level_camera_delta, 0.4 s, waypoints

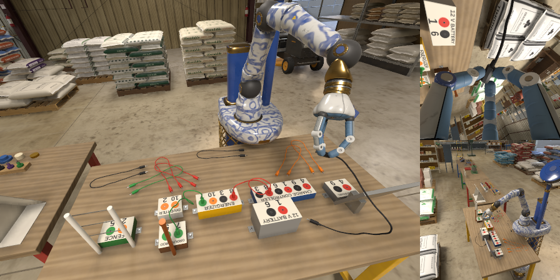R 285 336 378, -21 80 -56, -5 -58 -81, 15, tips 0 -17 146, 12 7 145, -14 8 145. Base. Camera 714, -3 60 80, 100 6 0

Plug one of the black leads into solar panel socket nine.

R492400519480497512485t500509496i500497499m504493497 B500500500
